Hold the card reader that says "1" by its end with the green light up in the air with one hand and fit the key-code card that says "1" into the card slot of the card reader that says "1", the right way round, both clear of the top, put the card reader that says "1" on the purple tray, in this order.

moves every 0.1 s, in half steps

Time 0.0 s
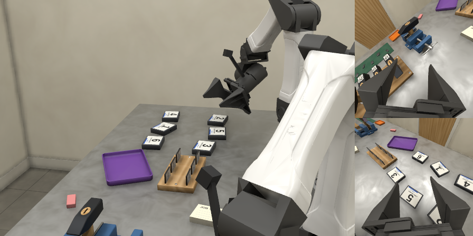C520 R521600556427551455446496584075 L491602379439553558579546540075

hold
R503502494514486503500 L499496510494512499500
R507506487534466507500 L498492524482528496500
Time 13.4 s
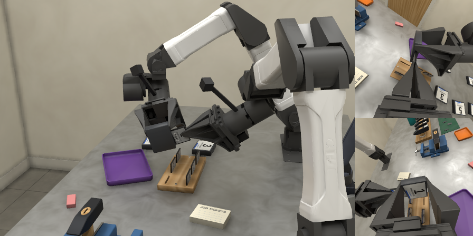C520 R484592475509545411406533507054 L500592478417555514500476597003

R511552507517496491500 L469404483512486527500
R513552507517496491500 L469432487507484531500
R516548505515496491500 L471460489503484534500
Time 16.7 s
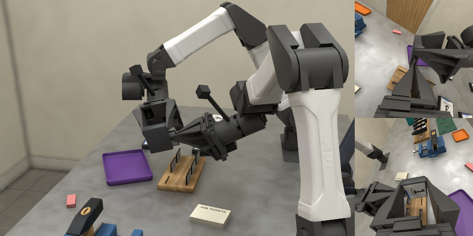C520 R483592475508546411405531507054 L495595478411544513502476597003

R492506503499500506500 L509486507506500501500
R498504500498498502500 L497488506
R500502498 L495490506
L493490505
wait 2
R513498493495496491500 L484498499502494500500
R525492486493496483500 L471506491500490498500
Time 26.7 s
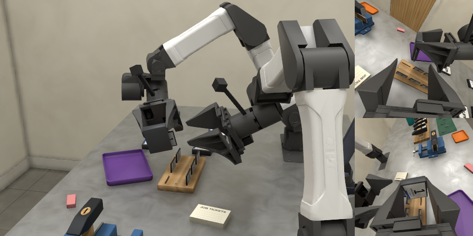C520 R483592475508546412404529507054 L506590477412546512500476597075

R524466506535458561500 L573414492501500506500
R525456508540448574500 L548428500502502504500
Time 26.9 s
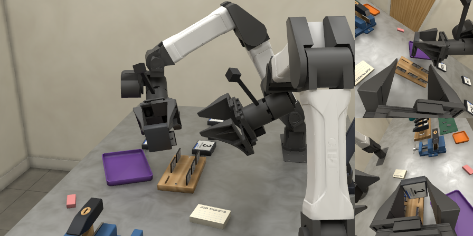C520 R483591476508551414402519503054 L512584477412546513501475597075

R525466512541440576500 L526450502502502504500
R523484516544434572500
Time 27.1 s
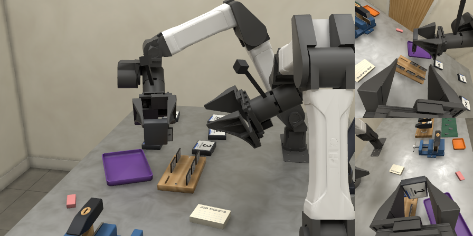C520 R483588476507559420400503493054 L515581478412546514502474597075

R520496522544432570500
R514506527546430568500
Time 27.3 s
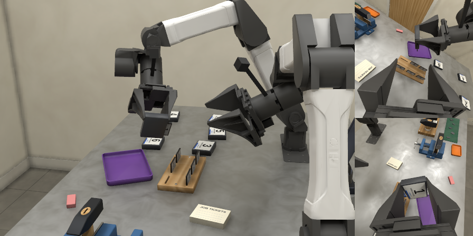C520 R484585477505567426403486481054 L515581478412546514502475597075

R507520533546428566500
R501528536548426565500
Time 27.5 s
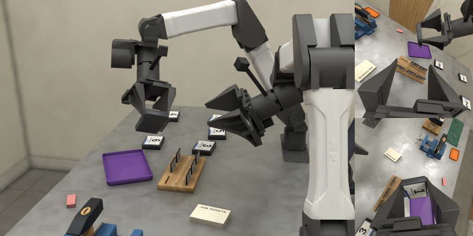C520 R483584478504574432409474467054 L515581477412546513502476597075

R492532541548424567500
R482538545550422569500
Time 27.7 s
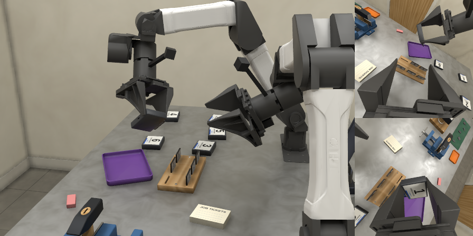C520 R483585479502580440420465452054 L515581477412546513502476597075

R467548549552422571500
R453560554554420573500
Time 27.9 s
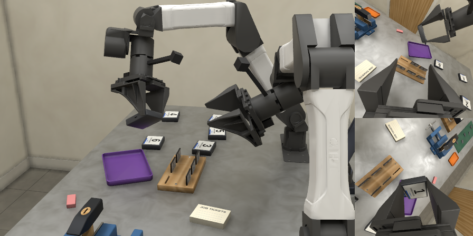C520 R481586482497585447434459437054 L515581477412546513502476597075

R448580560556420567500
R446598563559418561500
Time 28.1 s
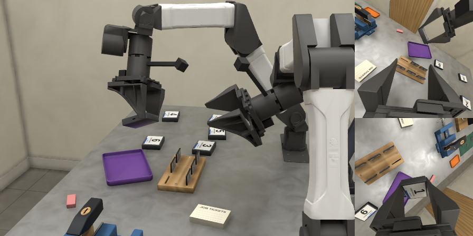C520 R479589484493589456450458424054 L515581477412546513502476597075

R440596567561418562500
R434586566561418564500
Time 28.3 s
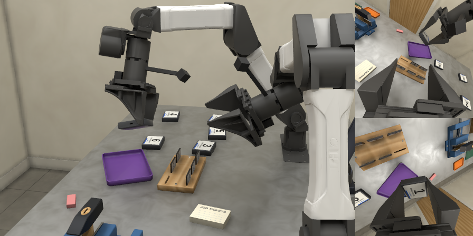C520 R477594488487593464468462413054 L515581477412546513502476597075

R430582568563420560500
R428578568563422556500
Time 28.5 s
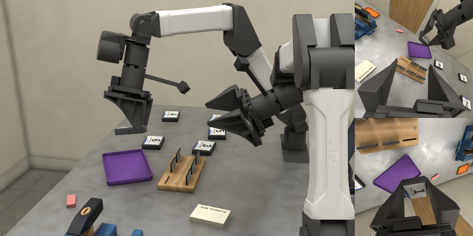C520 R474600492483595473487471405054 L515581477412546513502476597075

R432580564562426550500
R441586557557434539500
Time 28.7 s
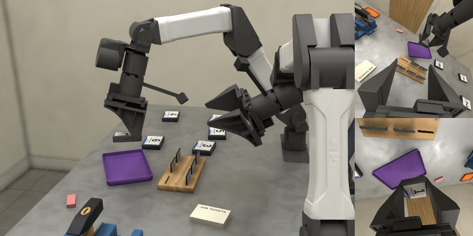C520 R471606496478596481504482402054 L515581477412546513502476597075

R464588541544450522500
R486580527529468509500
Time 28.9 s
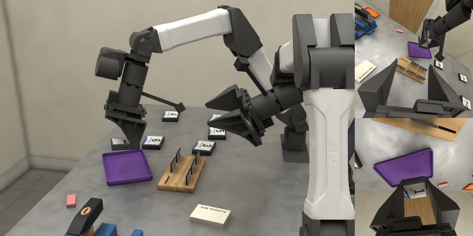C520 R469612499475596489517493402054 L515581477412546513502476597075

R491560513518482504500
R493544505
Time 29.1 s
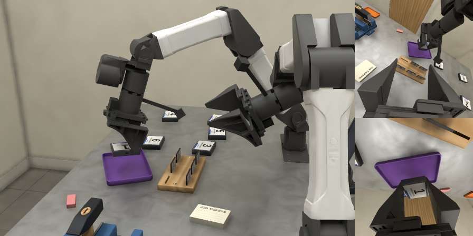C520 R469616500474596493523499403054 L515581477412546513502476597075

hold
hold
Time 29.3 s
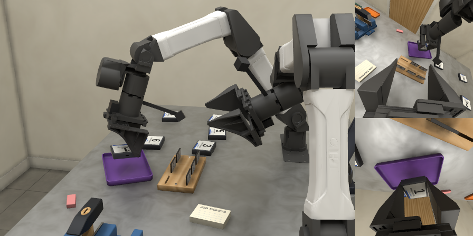C520 R469617501474596493523500403054 L515581477412546513502476597075

R494532501499502494500
R492546503495508490500
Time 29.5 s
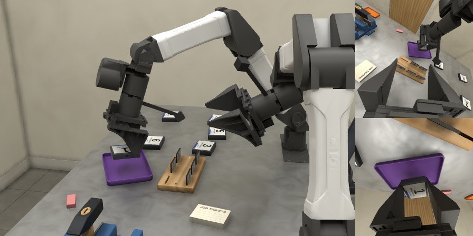C520 R469617501474596493524500403054 L515581477412546513502476597075

R489570509493510487500
R483590509493512489500
